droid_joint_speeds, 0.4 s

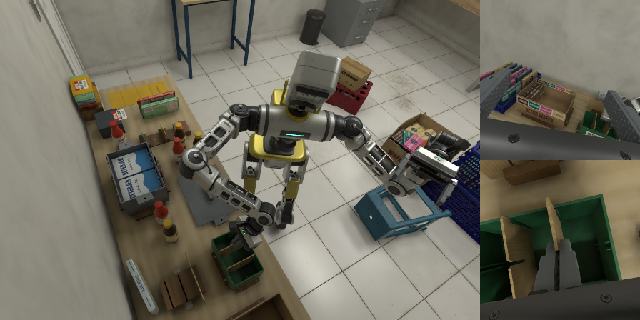R joints 97 32 -106 101 -110 95 128, 490 -203 103, 26 -43 -87, -86 -51 0, 2. L joints 57 46 14 118 -94 85 3, 421 266 497, 76 -65 -7, -65 -76 -5, 110. Torso joints 388. Base. Camera 800 -252 1067, -59 5 -81, -5 99 9

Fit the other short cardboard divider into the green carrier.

[-0.09, -0.02, -0.05, -0.03, -0.09, -0.07, 0.04, 1.00, 0.00, 0.00, 0.00, 0.00, 0.00, 0.00, 0.00, 0.00, 0.000, 0.000, 0.000, 0.000]
